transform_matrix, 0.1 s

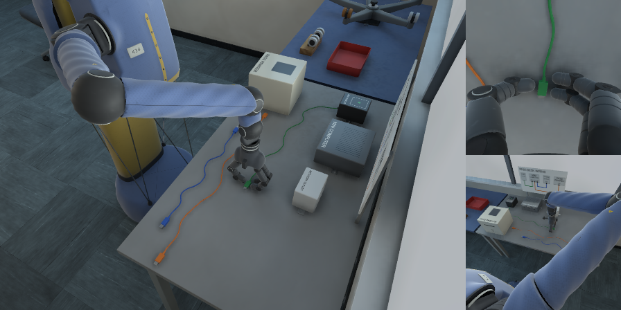R 761 -157 3, 3 -5 -100, 99 15 3, 27, tips 0 -26 159, 15 24 160, -15 24 160. Base. Camera 1153 -809 976, -39 55 -73, 82 57 -1
matrix: -0.147 0.989 0.035 0.761 0.987 0.149 -0.054 -0.157 -0.058 0.026 -0.998 0.003; gripper: 0.027; thumb: 0.000 -0.026 0.159; index: 0.015 0.024 0.160; middle: -0.015 0.024 0.160
base: 0.000 0.000 0.000

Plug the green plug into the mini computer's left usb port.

matrix: -0.147 0.988 0.035 0.761 0.987 0.149 -0.054 -0.157 -0.058 0.027 -0.998 0.003; gripper: 0.023; thumb: 0.000 -0.023 0.159; index: 0.015 0.020 0.160; middle: -0.015 0.020 0.160
